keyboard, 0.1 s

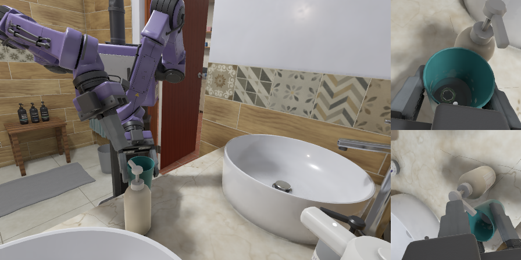R -147 186 392, 46 86 -24, -86 50 13, 0. L -121 303 459, 35 61 -71, -89 -2 -46, 70. Camera 413, 3 34 94, 100 -8 0

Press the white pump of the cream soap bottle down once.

R> a17 r8 w8 L> d20 r9 w5 e1 x3
